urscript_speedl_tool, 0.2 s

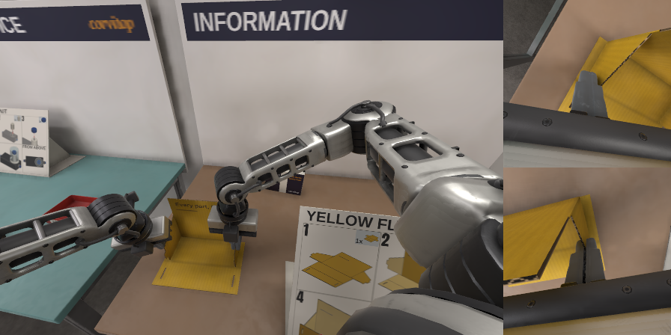R -42 447 294, 0 100 3, 99 0 -11, 1. L -245 456 300, 4 94 34, 97 -11 21, 0. Base. Camera 517, 0 56 83, 100 0 0

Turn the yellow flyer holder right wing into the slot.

speedl(in_tool([0.000, 0.000, 0.000, 0.00, 0.00, 0.00]), a=5) # right
rq_move(255) # right
speedl(in_tool([-0.068, -0.038, -0.025, 0.02, -0.12, 0.09]), a=5) # left
rq_move(220) # left
set_base([0.000, 0.000, 0.00])
